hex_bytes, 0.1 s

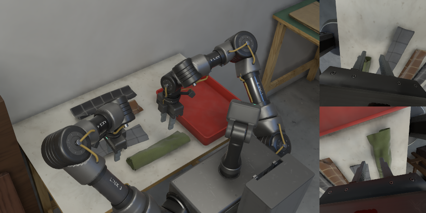R 66 1114 1075, -7 100 -5, 57 0 -82, 39. L -130 1111 912, -3 100 5, -57 -6 82, 39. Base. Camera 1212, 2 69 72, 100 -3 0

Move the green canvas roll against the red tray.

88286280E7FC8478039C175A7B48128167F78079C5800800800
